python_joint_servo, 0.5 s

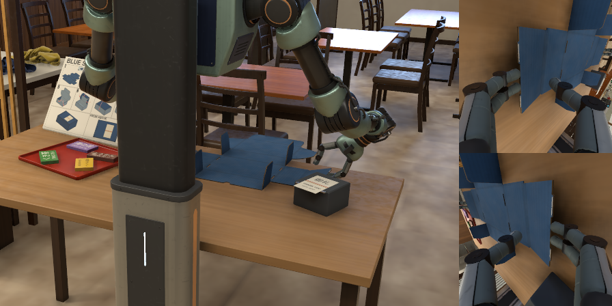R joints 17 22 59 63 -88 73, 485 -271 48, 1 68 -74, 1 -74 -68, 42, tips 0 -29 145, 12 30 147, -12 30 147. L joints 18 21 58 63 -88 73, 488 265 48, 0 -68 -73, -1 -73 68, 42, tips 0 29 146, 12 -30 146, -12 -30 147. Torso joints 840. Base. Camera -1281 -653 715, 88 35 -33, 38 -92 3
right.servo_j([0.302, 0.385, 1.023, 1.100, -1.542, 1.276])
right.gripper.move(0.042)
right.move_thumb(0.000, -0.029, 0.145)
right.move_index(0.012, 0.030, 0.147)
right.move_middle(-0.012, 0.030, 0.147)
left.servo_j([0.309, 0.372, 1.019, 1.092, -1.543, 1.272])
left.gripper.move(0.042)
left.move_thumb(0.000, 0.029, 0.146)
left.move_index(0.012, -0.030, 0.146)
left.move_middle(-0.012, -0.030, 0.147)
torso.move(0.840)
base.move(0.000, 0.000, 0.000)

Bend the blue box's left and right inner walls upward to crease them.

right.servo_j([0.362, 0.403, 0.918, 1.249, -1.629, 1.254])
right.gripper.move(0.038)
right.move_index(0.012, 0.026, 0.146)
right.move_middle(-0.012, 0.027, 0.146)
left.servo_j([0.366, 0.392, 0.918, 1.240, -1.629, 1.256])
left.gripper.move(0.039)
left.move_index(0.012, -0.027, 0.147)
left.move_middle(-0.012, -0.027, 0.147)
